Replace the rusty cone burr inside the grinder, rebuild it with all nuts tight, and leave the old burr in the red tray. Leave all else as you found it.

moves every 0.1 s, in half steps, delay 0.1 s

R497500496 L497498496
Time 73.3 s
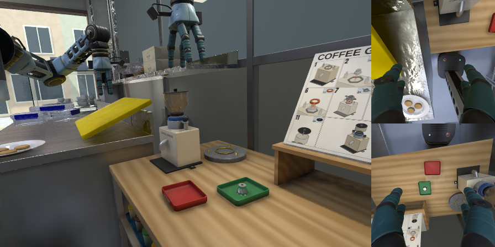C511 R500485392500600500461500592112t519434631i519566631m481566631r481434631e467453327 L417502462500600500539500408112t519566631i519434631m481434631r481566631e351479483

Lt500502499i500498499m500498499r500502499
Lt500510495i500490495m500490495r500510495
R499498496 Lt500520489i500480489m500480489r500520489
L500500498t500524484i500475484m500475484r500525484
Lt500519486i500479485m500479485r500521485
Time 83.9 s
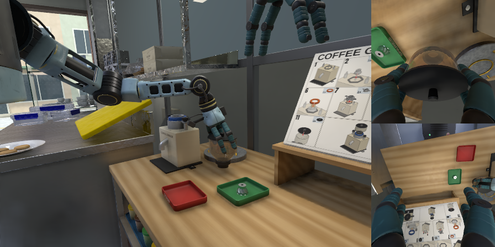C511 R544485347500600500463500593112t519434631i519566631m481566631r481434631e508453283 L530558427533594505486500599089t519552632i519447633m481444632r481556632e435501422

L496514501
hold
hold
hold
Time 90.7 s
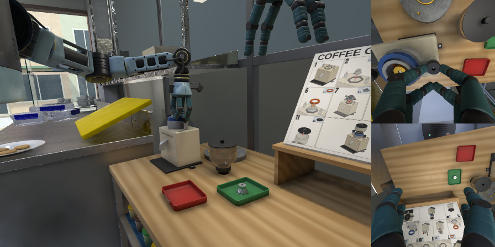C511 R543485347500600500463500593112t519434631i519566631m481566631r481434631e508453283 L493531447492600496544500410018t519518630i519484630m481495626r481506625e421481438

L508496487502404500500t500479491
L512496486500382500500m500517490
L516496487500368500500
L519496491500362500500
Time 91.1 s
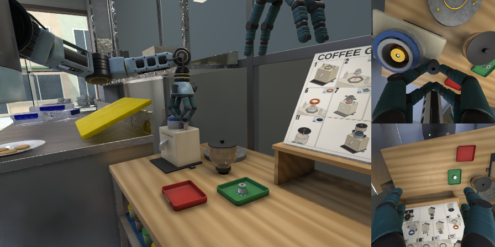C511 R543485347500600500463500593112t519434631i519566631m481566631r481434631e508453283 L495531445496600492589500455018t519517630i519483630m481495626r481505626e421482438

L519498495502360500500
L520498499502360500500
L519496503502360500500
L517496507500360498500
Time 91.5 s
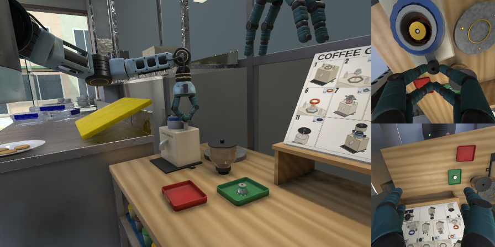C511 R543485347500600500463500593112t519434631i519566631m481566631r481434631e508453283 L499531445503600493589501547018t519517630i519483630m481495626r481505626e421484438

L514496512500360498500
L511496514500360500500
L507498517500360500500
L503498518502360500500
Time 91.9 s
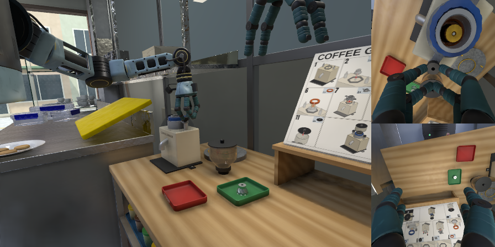C511 R544485347500600500463500593112t519434631i519566631m481566631r481434631e508453283 L501531447508600497534501594018t519517630i519483630m481495626r481505626e421485437

L499496518502360500500
L495496519502360500500
L491496518500360500500
L488496514500368500500
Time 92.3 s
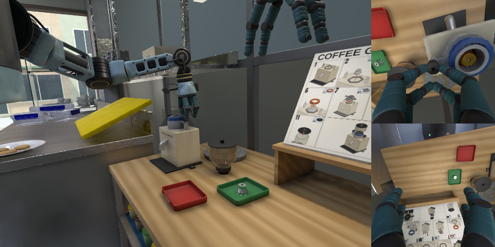C511 R544485347500600500463500593112t519434631i519566631m481566631r481434631e508453283 L501531451507600505442500582018t519517630i519483630m481495626r481505626e421486437

L489498508500408500500
hold
L496496499500486500500
L498496498
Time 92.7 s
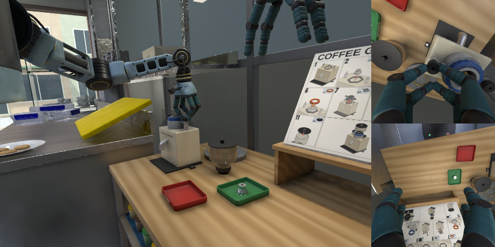C511 R543485347500600500463500593112t519434631i519566631m481566631r481434631e508453283 L500531452505600507421500561018t519517630i519483630m481495626r481505626e421487437

hold
hold
hold
L501498496500524500500t500490496i500517493m500509495r500491495
L503498493500550500500t500501500i500501500m500499500r500499500
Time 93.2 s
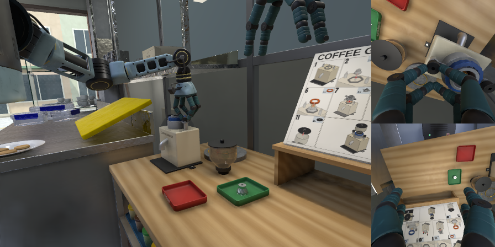C511 R543485347500600500463500593112t519434631i519566631m481566631r481434631e508453283 L500531452506600506422500563018t519517630i519483630m481495626r481505626e421487437

L506498487500584500500t500502500i500498500m500498500r500502500
L507498483500608500500t500504500i500496500m500496500r500504500
L505498481502624500500t500504500m500497500r500504500
L502498477502630500500i500497500
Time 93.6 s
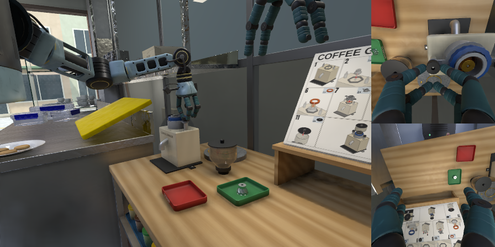C511 R543485347500600500463500593112t519434631i519566631m481566631r481434631e508453283 L501531450508600502470500596026t519521630i519479631m481491627r481509626e421486437

L498498478500632500500t500501500
L494498479500632500500t500499500i500499500m500495501r500505501
L490498479500632500500t500500501m500491503r500509503
L487498482500632500500m500490503r500510503
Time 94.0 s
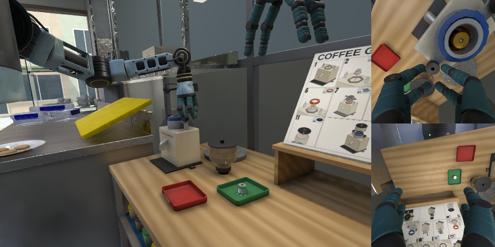C511 R543485347500600500463500593112t519434631i519566631m481566631r481434631e508453283 L501531447507600496548500588028t519522630i519477631m481487628r481513628e421484437

L485498484500632500500t500501500i500499500m500491503r500509503
L482496487500630500500t500501500m500494502r500506502
L480498489500630500500m500496501
L479498493500630500500r500502501
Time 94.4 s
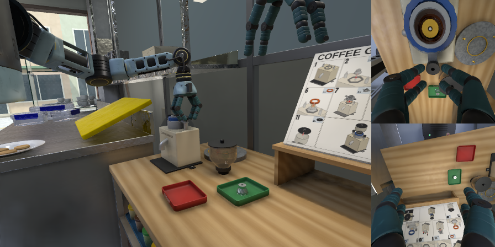C511 R543485347500600500463500593112t519434631i519566631m481566631r481434631e508453283 L498531444501600492598500517030t519523631i519477631m481478631r481522631e421483438

L479498497500632500500
L480498501500632500500r500501500
L481498505500632500500r500501500
L483498509500630500500
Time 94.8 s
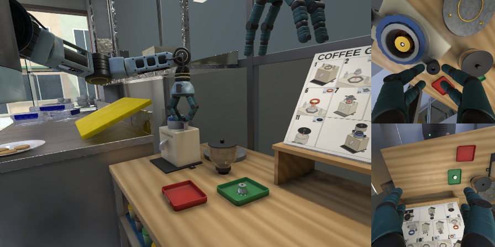C511 R543485347500600500463500593112t519434631i519566631m481566631r481434631e508453283 L495531445496600493586500449030t519523631i519477631m481477631r481523631e421482438

L486496512500630500500
L488498514500624500500
L491498510500588500500i500499501
Li500498501
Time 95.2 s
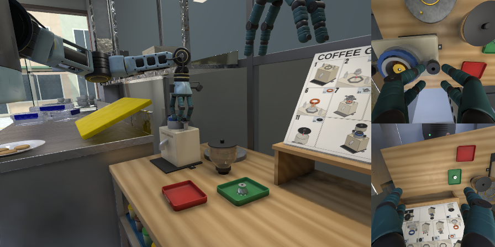C511 R543485347500600500463500593112t519434631i519566631m481566631r481434631e508453283 L493531448492600498528500404029t519523631i519478631m481477631r481523631e421480439

hold
L497498496500502500500
hold
Lt500496500i500504500m500504500r500495500
L500498498500498500500i500505500
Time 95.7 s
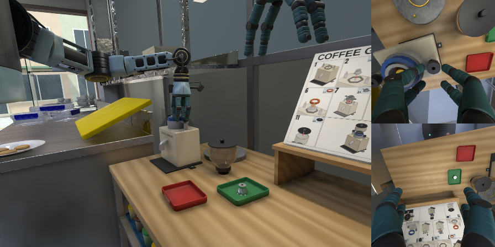C511 R543485347500600500463500593112t519434631i519566631m481566631r481434631e508453283 L492531448492600498525500403027t519521631i519478631m481479631r481522631e421480439

L500498498500496500500t500496500
L499498496500490500500t500501500i500505500m500504500r500495500
L499498494500484500500i500501500
L501498492500466500500t500496499i500505498m500504499r500496499
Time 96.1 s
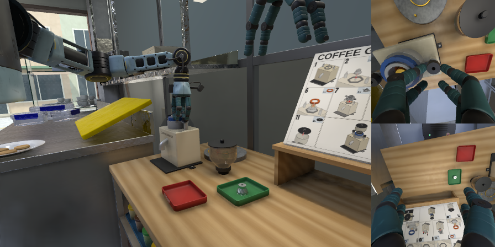C511 R543485347500600500463500593112t519434631i519566631m481566631r481434631e508453283 L492531447492600497532500405024t519522631i519481631m481483630r481516631e421480439

L502498489500444500500t500489497i500514494m500512496r500488495
L506498485502410500500t500484494i500523490m500519491r500480491
L510498484502382500500t500485494i500524489m500519491r500481491
L514498486502364500500t500484494i500524489
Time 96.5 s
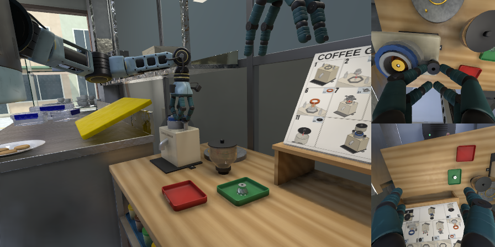C511 R543485347500600500463500593112t519434631i519566631m481566631r481434631e508453283 L494531446494600494570500429019t519518630i519483630m481494626r481505626e421481439

L518498487500358500500m500511495
L519496493500356500500i500524489
L520496497500354500500
L520498501500354500500
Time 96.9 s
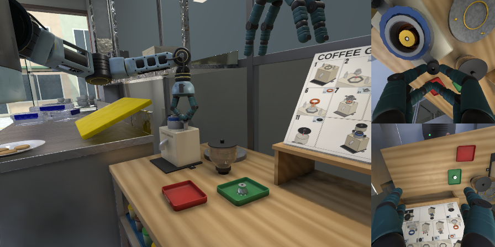C511 R543485347500600500463500593112t519434631i519566631m481566631r481434631e508453283 L498531444501600492598501519018t519517630i519483630m481494627r481505626e421483438

L519498505502354500500e503516493
L516496510502356500500
L512496514502356500500
L509496517500356500500
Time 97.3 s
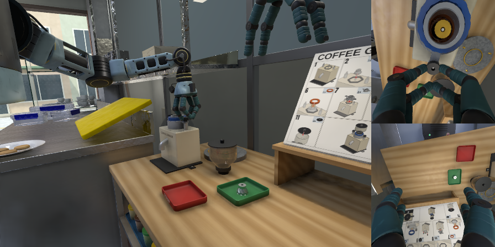C511 R543485347500600500463500593112t519434631i519566631m481566631r481434631e508453283 L501531447507600496548500588018t519517630i519483631m481494627r481505626e421485437

L505498517500354498500
L501498520502354500500
L495498519502354500500
L491496518500356500500
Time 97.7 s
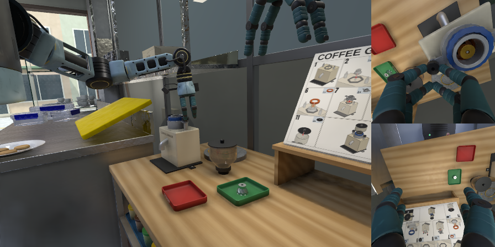C511 R543485347500600500463500593112t519434631i519566631m481566631r481434631e508453283 L501531450508600503462500593018t519517630i519483631m481494627r481505626e422486437

L488498516500364500500
L489498510500404500500
hold
hold
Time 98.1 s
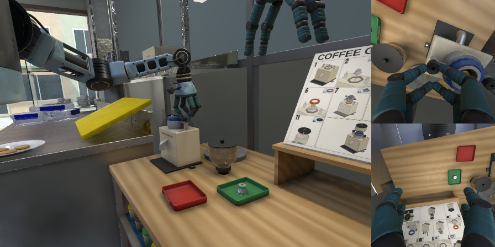C511 R543485347500600500463500593112t519434631i519566631m481566631r481434631e508453283 L500531452505600506421500561018t519517630i519483631m481494627r481505626e422487436

hold
hold
L501498496500524500500t500489496i500520492m500508496r500492496
L505498493500550500500t500496499i500507498m500503499r500497499
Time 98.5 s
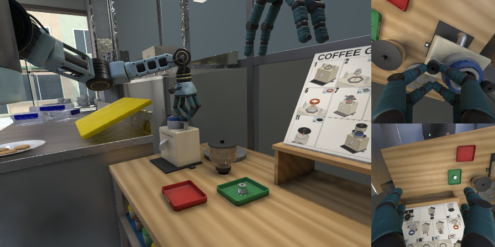C511 R543485347500600500463500593112t519434631i519566631m481566631r481434631e508453283 L500531452505600506422500563018t519517630i519483631m481494627r481505626e422487436

L506498489500584500500t500501500i500499500m500499500r500501500
L508498485502610500500t500503500i500497500m500497500r500503500
L505498481502626500500t500505500i500496500m500495500r500505500
L502498477500632500500t500504500
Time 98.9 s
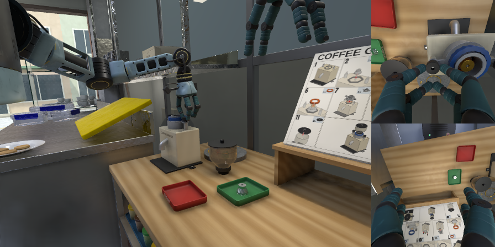C511 R544485347500600500463500593112t519434631i519566631m481566631r481434631e508453283 L501531450508600503471500596025t519520630i519479631m481491627r481508627e421486437

L498496476500632500500t500501500i500498499
L494496477500632500500i500499500m500494502r500507502
L490498479500632500500t499500500m500491503r500509503
L487498482500632500500m500491503r500510503
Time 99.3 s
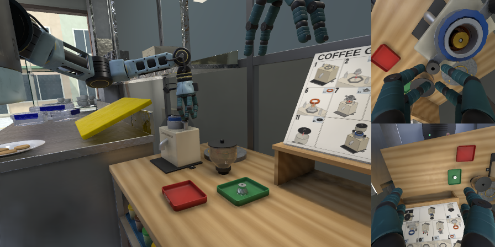C511 R543485347500600500463500593112t519434631i519566631m481566631r481434631e508453283 L501531446507600495557500582029t519522630i519477631m481484629r481516629e421485437

L485498484500632500500t500501500m500492502r500508502
L482498487500632500500
L480498489500632500500t500501501m500497501r500504501
L479498493500630500500m500498501
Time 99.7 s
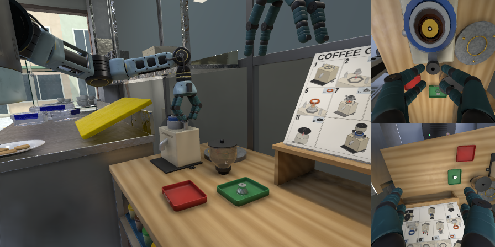C511 R543485347500600500463500593112t519434631i519566631m481566631r481434631e508453283 L498531444502600492597500526030t519523631i519477631m481478630r481522630e421483438

L479498497500630500500
L480498501500632500500
L481498507500632500500
L483498509500632500500
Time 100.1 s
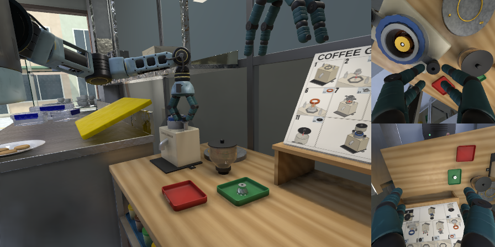C511 R543485347500600500463500593112t519434631i519566631m481566631r481434631e508453283 L494531445495600493580500440030t518523631i519477631m481477631r481523631e421482438

L486498512500632500500
L488498512500624500500
L491498510500588500500i500499500
hold
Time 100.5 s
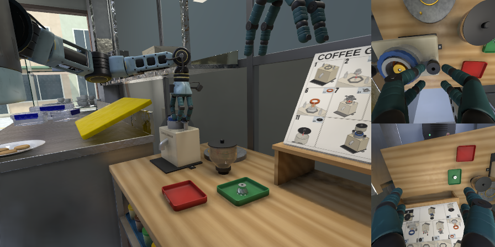C511 R543485347500600500463500593112t519434631i519566631m481566631r481434631e508453283 L492531448492600498527500404030t518523631i519477631m481477631r481523631e421480439

hold
hold
hold
L499498496500498500500t500494500i500505500m500505500r500496500
L499498496500496500500
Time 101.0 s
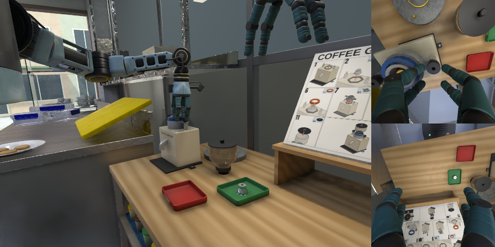C511 R543485347500600500463500593112t519434631i519566631m481566631r481434631e508453283 L492531448492600498525500403026t518521631i519478631m481478631r481522631e421480439

L499498496500490500500t500494500m500505500r500496500
L499498496500484500500t500499499i500505500m500505500r500496500
L501498494500466500500t500500499i500499500r500496500
L502498489500446500500t500495498i500505498m500504498r500496499
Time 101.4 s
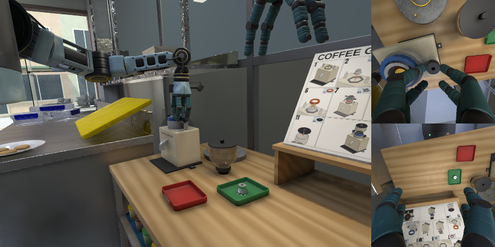C511 R543485347500600500463500593112t519434631i519566631m481566631r481434631e508453283 L493530447492600497534500406023t518520631i519481631m481483631r481518631e421480439

L506498487500416500500t500488496i500514495m500512495r500488496
L508498485502392500500t500482494i500523491m500520491r500481492
L512498486502378500500t500483493i500525489m500519491r500481491
L512498488500372500500t501483493
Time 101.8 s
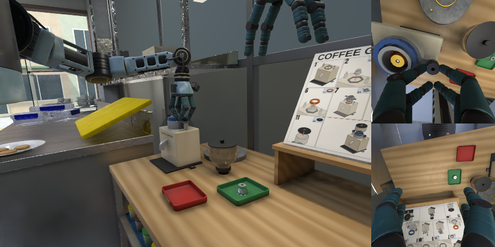C511 R544485347500600500463500593112t519434631i519566631m481566631r481434631e508453283 L494531445495600494580500440019t518517631i519482631m481495626r481507627e421481438

L515498491500370500500i500525489
L517498493500370500500t501484494m500510495r500490495
L518498497500370500500t500484494
L516498501500370500500
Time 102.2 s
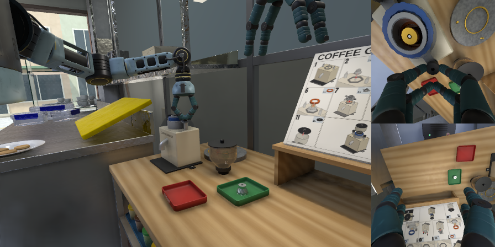C511 R543485347500600500463500593112t519434631i519566631m481566631r481434631e508453283 L498531444501600492599500514018t519517630i519482631m481495626r481507627e421483438

L515498506500370500500
L513498508500370500500
L512498510500372500500
L508498513500372500500
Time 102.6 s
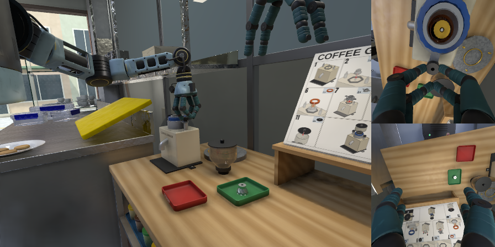C511 R543485347500600500463500593112t519434631i519566631m481566631r481434631e508453283 L501531447507600495552501586018t518516630i519482631m481495626r481507627e421484438

L507498515502372500500
L503496516502370500500
L499498516502370500500
L494498515500370500500e507514493
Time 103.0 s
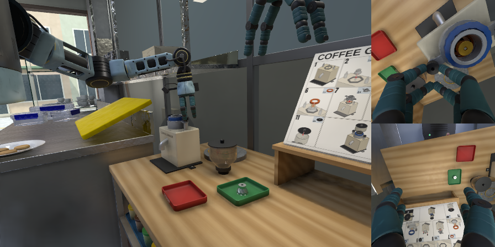C511 R543485347500600500463500593112t519434631i519566631m481566631r481434631e508453283 L501530449508600501485500599018t518516630i519482631m481495626r481507627e421485437

L492498513500370500500
L490498512500378500500
L493498507502414500500
hold
